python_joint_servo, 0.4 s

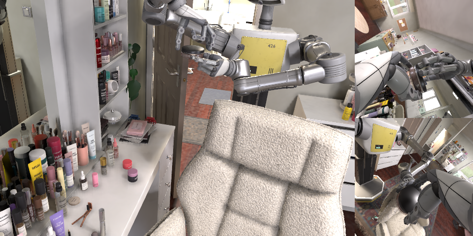R joints 100 72 -63 78 144 -102 -60, 564 -298 653, 0 3 -100, -28 96 3, 97, tips 9 -5 133, 25 107 136, 7 108 135, -11 43 71. L joints 92 20 -91 97 -29 -57 -132, 562 -291 624, 10 -93 34, -100 -8 6, 49, tips 12 -8 134, 17 -98 136, 7 -49 67, -12 -47 60. Torso joints 825. Camera 1656 -189 921, -88 -12 -45, -16 98 6
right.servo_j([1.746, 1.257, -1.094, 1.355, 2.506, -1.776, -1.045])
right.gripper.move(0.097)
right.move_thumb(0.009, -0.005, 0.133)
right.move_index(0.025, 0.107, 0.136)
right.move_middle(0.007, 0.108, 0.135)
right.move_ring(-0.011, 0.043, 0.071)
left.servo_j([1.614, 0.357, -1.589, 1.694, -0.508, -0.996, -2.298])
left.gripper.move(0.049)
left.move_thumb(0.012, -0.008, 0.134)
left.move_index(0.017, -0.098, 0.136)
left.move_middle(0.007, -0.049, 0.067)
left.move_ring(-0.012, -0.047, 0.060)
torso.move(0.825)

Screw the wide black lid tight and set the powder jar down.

right.servo_j([1.735, 1.198, -1.067, 1.285, 2.517, -1.899, -1.164])
left.servo_j([1.615, 0.356, -1.589, 1.694, -0.507, -0.997, -2.299])
left.gripper.move(0.034)
left.move_thumb(0.016, -0.054, 0.123)
left.move_index(0.020, -0.052, 0.129)
left.move_middle(0.007, -0.048, 0.068)
